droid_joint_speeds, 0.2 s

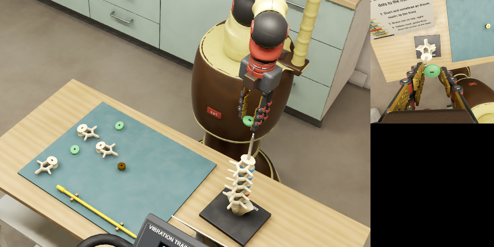R joints -30 11 13 81 -1 75 37, 542 287 418, -1 -2 -100, -12 -99 2, 37. Torso joints 196. Base. Camera 1500 678 1417, -60 -37 -72, -57 82 5

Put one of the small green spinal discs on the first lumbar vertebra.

[-0.08, 0.09, 0.03, -0.04, -0.01, -0.08, -0.05, 0.76, 0.000, 0.000, 0.000, 0.00]
